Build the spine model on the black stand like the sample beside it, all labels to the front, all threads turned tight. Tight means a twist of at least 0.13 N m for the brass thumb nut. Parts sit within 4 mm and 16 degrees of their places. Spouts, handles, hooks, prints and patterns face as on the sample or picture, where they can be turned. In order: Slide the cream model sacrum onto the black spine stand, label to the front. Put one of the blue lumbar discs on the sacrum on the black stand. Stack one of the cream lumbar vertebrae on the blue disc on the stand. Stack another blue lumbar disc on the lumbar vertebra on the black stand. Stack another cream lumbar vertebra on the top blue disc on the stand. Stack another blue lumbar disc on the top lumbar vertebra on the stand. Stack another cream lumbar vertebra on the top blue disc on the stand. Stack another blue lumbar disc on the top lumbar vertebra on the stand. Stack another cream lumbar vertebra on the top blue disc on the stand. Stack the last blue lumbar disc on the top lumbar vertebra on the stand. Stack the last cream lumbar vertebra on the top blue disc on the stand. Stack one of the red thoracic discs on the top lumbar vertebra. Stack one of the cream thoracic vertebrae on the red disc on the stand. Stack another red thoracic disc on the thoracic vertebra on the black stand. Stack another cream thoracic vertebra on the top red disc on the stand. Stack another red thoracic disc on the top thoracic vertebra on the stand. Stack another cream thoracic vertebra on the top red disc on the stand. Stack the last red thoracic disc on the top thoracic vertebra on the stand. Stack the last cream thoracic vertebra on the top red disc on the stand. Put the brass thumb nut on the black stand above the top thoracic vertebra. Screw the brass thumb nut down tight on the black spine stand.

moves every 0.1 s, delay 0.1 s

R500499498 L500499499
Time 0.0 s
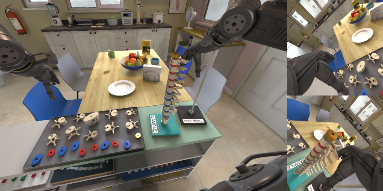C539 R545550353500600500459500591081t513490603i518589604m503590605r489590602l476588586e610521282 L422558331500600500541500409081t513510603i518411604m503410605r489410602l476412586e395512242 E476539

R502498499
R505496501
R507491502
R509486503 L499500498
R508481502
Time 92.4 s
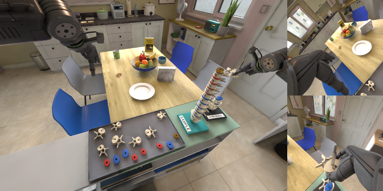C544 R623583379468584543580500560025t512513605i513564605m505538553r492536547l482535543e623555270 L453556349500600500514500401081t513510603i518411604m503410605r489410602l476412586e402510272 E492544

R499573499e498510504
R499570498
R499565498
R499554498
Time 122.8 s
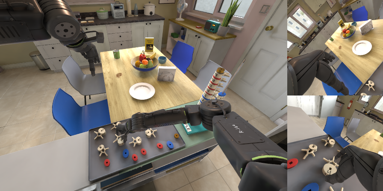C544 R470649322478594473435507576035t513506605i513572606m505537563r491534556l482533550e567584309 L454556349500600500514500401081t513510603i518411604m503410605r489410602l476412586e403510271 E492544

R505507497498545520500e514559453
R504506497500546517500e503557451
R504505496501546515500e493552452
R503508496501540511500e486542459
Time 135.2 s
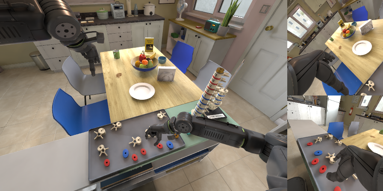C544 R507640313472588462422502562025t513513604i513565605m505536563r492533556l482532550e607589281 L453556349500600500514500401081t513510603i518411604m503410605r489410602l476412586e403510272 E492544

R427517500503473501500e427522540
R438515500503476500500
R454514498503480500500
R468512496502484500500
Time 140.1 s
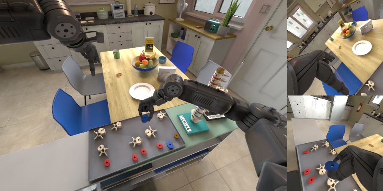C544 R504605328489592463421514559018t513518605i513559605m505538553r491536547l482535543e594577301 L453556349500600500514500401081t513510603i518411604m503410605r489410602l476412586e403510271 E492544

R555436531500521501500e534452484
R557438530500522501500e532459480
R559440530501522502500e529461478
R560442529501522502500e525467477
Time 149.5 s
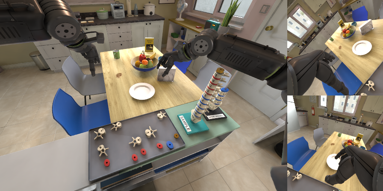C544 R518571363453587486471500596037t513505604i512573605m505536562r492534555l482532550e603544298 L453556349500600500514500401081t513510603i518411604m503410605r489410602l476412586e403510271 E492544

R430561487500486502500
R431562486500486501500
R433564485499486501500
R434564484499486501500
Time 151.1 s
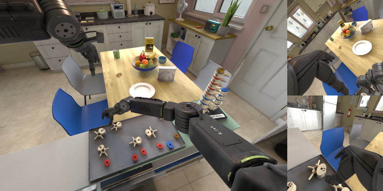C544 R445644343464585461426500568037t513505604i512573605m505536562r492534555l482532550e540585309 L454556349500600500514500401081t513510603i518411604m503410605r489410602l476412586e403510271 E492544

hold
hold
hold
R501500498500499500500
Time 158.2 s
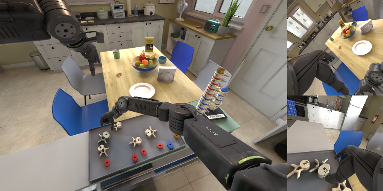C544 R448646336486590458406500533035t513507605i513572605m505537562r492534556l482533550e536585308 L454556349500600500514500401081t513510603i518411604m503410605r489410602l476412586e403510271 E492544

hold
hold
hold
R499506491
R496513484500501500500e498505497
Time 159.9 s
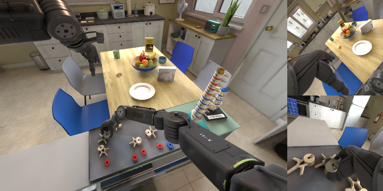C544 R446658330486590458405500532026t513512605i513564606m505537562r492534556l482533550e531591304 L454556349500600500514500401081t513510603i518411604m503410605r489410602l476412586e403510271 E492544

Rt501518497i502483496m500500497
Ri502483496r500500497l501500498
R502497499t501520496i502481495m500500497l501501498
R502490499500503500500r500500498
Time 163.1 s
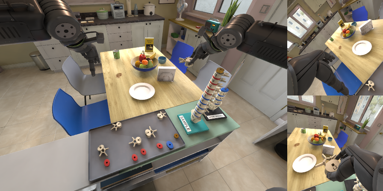C544 R558560373459589517537500593024t512514605i512562605m506538552r492535547l482535542e613534285 L453556349500600500514500401081t513510603i518411604m503410605r489410602l476412586e403510271 E492544

R588475504499522500500
R589479503499521500500
R590483503499521500500e508503487
R589489503499521499500e506503489
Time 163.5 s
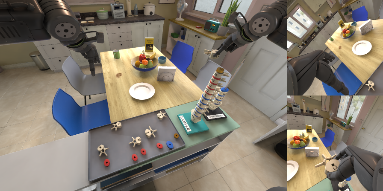C544 R586552375463589526558500582024t512514605i512562605m506538552r492535547l482535542e617535278 L453556349500600500514500401081t513510603i518411604m503410605r489410602l476412586e403510271 E492544

R586496502500521499500e504501494
R576503502500519499500
R564509503500516499500
R548513503499512499500
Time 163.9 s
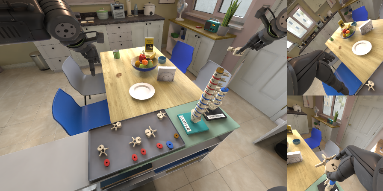C544 R612551377469589533574500568024t512514605i512562605m506538552r492535547l482535542e619536275 L453556349500600500514500401081t513510603i518411604m503410605r489410602l476412586e402510271 E492544

R534514503499509499500
R520510501
R509505500
hold
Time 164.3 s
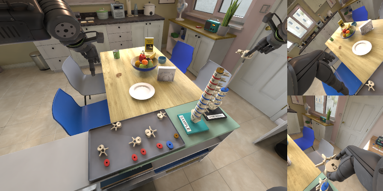C544 R623555378473590535580500561024t512514605i512562605m506538552r492535547l482535542e619538275 L453556349500600500514500401081t513510603i518411604m503410605r489410602l476412586e402510271 E492544

hold
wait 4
R497498499
hold
hold
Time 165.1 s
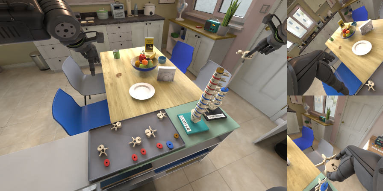C544 R624555378473590535580500560024t512514605i512562605m506538552r492535547l482535542e619538275 L453556349500600500514500401081t513510603i518411604m503410605r489410602l476412586e402510271 E492544

hold
R499499498
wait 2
R499501498501498501500
R498503498502497502500
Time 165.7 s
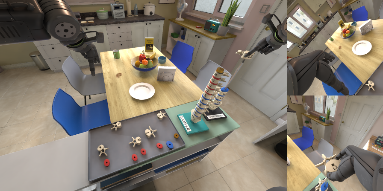C544 R623555378473590535580500560024t512514605i512562605m506538552r492535547l482535542e619538275 L453556349500600500514500401081t513510603i518411604m503410605r489410602l476412586e402510271 E492544

R498506498502497502500
R498508499
R499510499501499501500
R499511498
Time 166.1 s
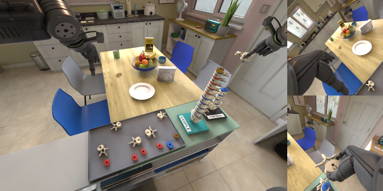C544 R623557378471589536578501562024t512514605i512562605m506538552r492535547l482535542e620539274 L453556349500600500514500401081t513510603i518411604m503410605r489410602l476412586e402510271 E492544

R499513498
R499515498
R499520498
R499526499
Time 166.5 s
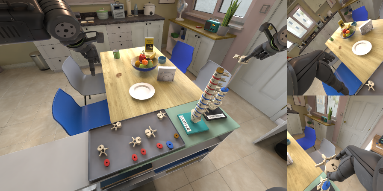C544 R623562378470588536578501563024t512514605i512562605m506538552r492535547l482535542e621541273 L453556349500600500514500401081t513510603i518411604m503410605r489410602l476412586e402510271 E492544

R499538499
R499549499t499519496r499501500
R499559498
R499564498e501510499
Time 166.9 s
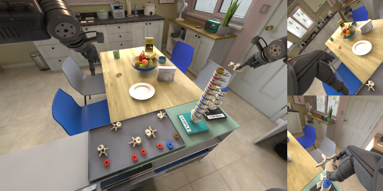C544 R623575379470588536578501563023t511514604i512562605m506538552r491536547l482535542e622544272 L453556349500600500514500401081t513510603i518411604m503410605r489410602l476412586e403510271 E492544

R499563498
R499558498
R499547497
R499538497t502519496
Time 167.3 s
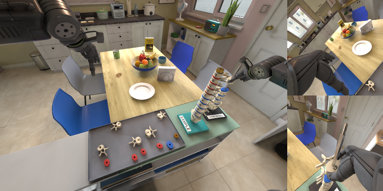C544 R623594379470588536578501563023t510514604i512562605m506538552r491536547l481535542e622547272 L453556349500600500514500401081t513510603i518411604m503410605r489410602l476412586e402510271 E492544

R499527498
R499520498t501514497i502486497
R499512498t500505499i501495499
Rt499500500i500501500
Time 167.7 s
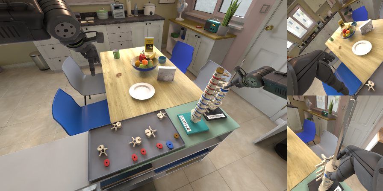C544 R623604378470588536578501563024t511514604i512562605m506538552r491536547l481535542e622549273 L453556349500600500514500401081t513510603i518411604m503410605r489410602l476412586e402510271 E492544

Rt499499500i500501500
Rt500498500i500501500
Rt500498500i500502500
Rt500496500i500504500
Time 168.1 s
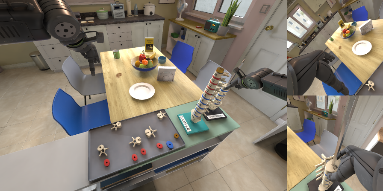C544 R623605378470588536578501563027t511512604i512565605m506538552r491536547l481535542e622550273 L453556349500600500514500401081t513510603i518411604m503410605r489410602l476412586e402510271 E492544

Ri500503500
R499499499t500498500m500499504r500500502l500499501
R499497498t501500500m500499505r500498505l501498504
R500489496500499499500m500500505r500499503l500499503
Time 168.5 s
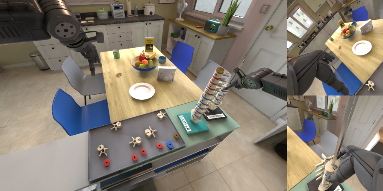C544 R623605378470588536578501563031t511509604i512568605m506537554r491536548l481535543e622550273 L453556349500600500514500401081t513510603i518411604m503410605r489410602l476412586e403510271 E492544

R501480490499497498500i500501500m500500505r500498505l501499505
R502477472498491497500t501500500m500500505r500499504
R501481453497483497500l500500503
R496490433497475497500i501501500
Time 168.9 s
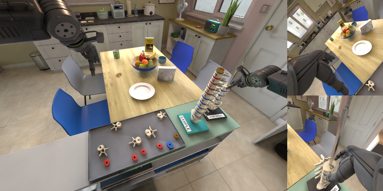C544 R624600374470590533575500566031t512509604i512569605m506537561r491534554l482533548e623550270 L453556349500600500514500401081t513510603i518411604m503410605r489410602l476412586e403510271 E492544

R490499421497468496500r500500501l500500501
R481507417497462496500m500500501e509530426
R472514418498458496500e502530431
R462522423498455496500e497528441
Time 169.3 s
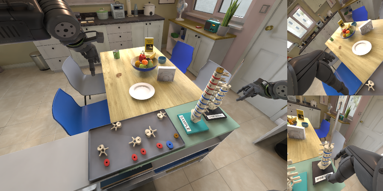C544 R620600351466592520549500587032t512509604i513570605m506537562r491534555l482533549e628557249 L453556349500600500514500401081t513510603i518411604m503410605r489410602l476412586e402510272 E492544

R453528429499453496500l501500501
R444533438499451496500
R437537447499451497500e496511482
R430540458500451497500e499505500
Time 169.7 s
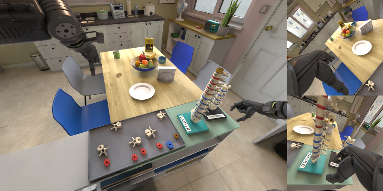C544 R606609329466594501501500600032t512509604i513570605m505537563r491534555l482533550e627565231 L453556349500600500514500401081t513510603i518411604m503410605r489410602l476412586e402510272 E492544

R426542467500452497500e503495518
R423543477501453497500e507478541
R421544485501455497500e506469565
R420545493502457498500e500470586
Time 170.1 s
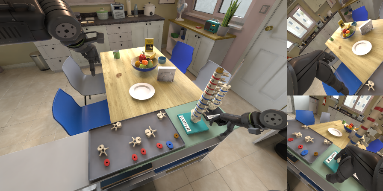C544 R584622319474595485452500588032t512509604i513570605m505537563r491534555l482533550e628564234 L453556350500600500514500401081t513510603i518411604m503410605r489410602l476412586e403510272 E492544

R418545499502459498500e487479598
R419545504503461498500e476493603 Le500500500
R421543508503462498500
R429538510504466499500
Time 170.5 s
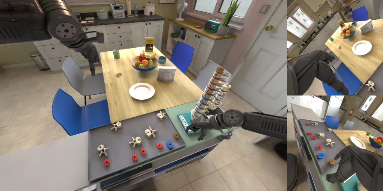C544 R560636318485596478419501558032t512509604i513570605m505537563r491534555l482533550e626556261 L453556349500600500514500401081t513510603i518411604m503410605r489410602l476412586e403510272 E492544

R439533510504470499500
R454525506504476500500
R467518502503481500500
R481511500503488500500
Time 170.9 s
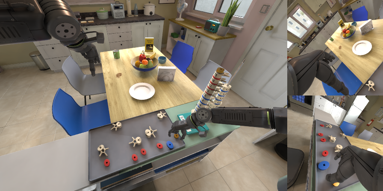C544 R543647321494597478404500529032t512509604i513570605m505537563r491534555l482533550e615560285 L453556349500600500514500401081t513510603i518411604m503410605r489410602l476412586e403510271 E492544

R490506499502493500500
hold
hold
hold
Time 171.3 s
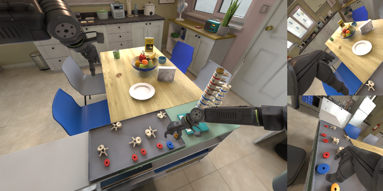C544 R539649321495598479402500521032t512509604i513570605m505537563r491534555l482533550e611563290 L453556349500600500514500401081t513510603i518411604m503410605r489410602l476412586e403510271 E492544

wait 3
R500500499
hold
hold
R500499499
hold
hold
R499507493
R497516488
R497524486500501500500
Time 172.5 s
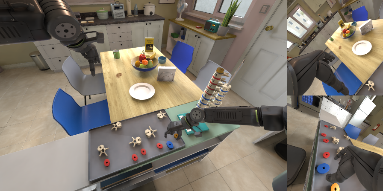C544 R539649321495598480402500521032t512509604i513570605m505537563r491534555l482533550e611563290 L453556349500600500514500401081t513510603i518411604m503410605r489410602l476412586e403510271 E492544

R497526487e493512505
R498523492
R498518495t500503500i499497500
R499512498t500505500i499495500
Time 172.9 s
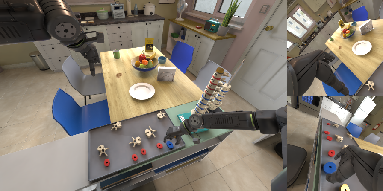C544 R538657318495598479402500522032t512509604i513570605m505537563r491534555l482533550e609567291 L453556349500600500514500401081t513510603i518411604m503410605r489410602l476412586e403510271 E492544

R500507499i500495500
R500503499t500505500i500495500
Rt500504500i500495500
Rt500504500i500495500
